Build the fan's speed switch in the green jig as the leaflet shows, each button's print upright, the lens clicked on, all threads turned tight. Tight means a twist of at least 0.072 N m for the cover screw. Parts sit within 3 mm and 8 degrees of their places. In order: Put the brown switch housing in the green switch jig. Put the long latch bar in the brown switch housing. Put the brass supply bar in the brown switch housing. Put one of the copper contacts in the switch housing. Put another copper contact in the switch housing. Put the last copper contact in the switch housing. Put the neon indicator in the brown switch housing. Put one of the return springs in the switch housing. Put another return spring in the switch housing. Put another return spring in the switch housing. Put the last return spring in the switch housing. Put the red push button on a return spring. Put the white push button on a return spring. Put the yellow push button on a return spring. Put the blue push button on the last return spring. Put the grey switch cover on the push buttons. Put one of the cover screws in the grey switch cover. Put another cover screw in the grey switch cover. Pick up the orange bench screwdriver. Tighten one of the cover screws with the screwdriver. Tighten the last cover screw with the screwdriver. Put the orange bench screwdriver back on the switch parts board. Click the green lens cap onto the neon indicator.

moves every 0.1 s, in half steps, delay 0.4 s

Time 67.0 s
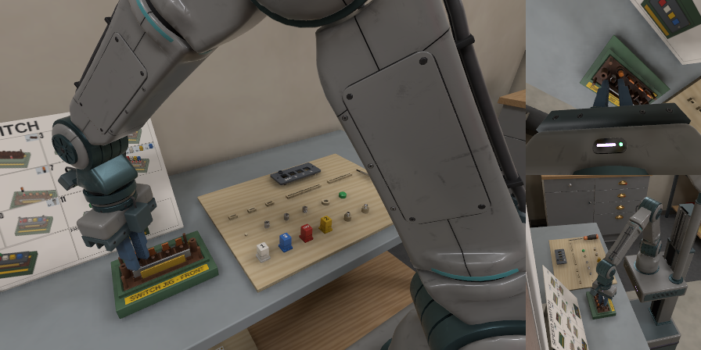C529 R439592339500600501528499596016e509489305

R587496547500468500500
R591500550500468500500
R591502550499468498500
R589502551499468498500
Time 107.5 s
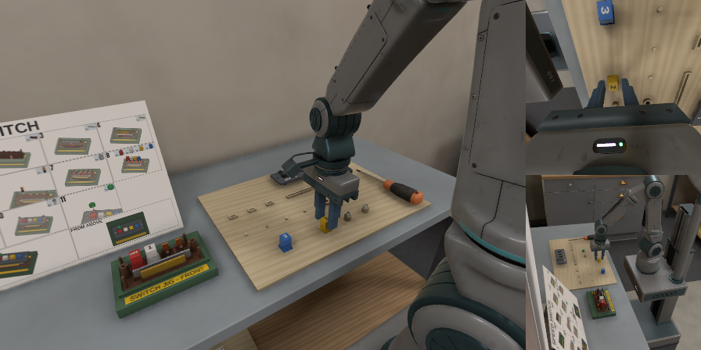C529 R528598370500600501451499587030e548478307

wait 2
R501492497
R501478497
R496452497
R488430495
R467424488
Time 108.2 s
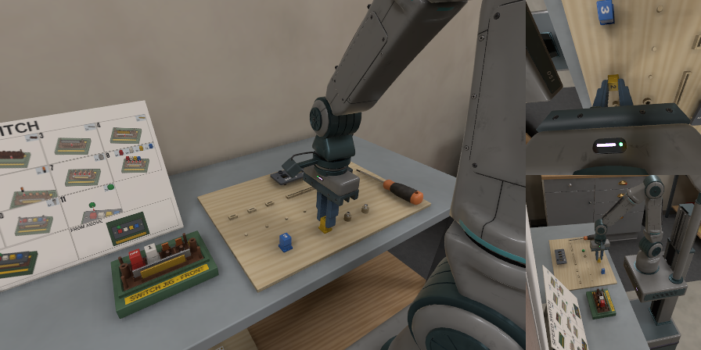C529 R528597370500600501451499587017e548478307

R443434482
R423462477
R409488473
R404500471
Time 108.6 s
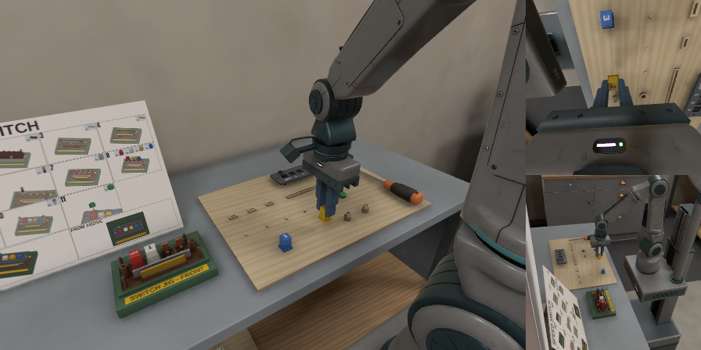C529 R527588370500600501451499587017e554477301

R403502469
R403500469
R404502471
R404502471
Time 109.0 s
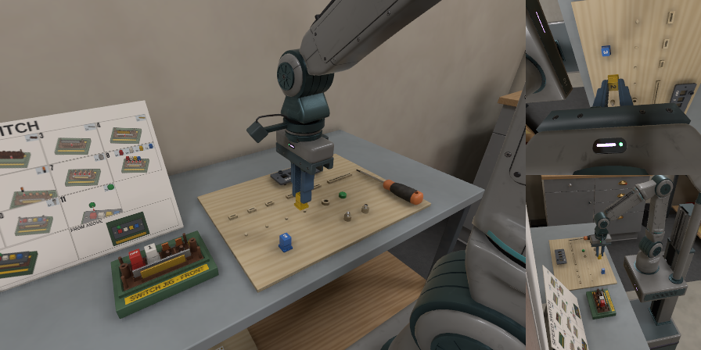C529 R511578365500600501451499587017e554477299

R404502471
R405500468
R405500468e434514516
R404502471
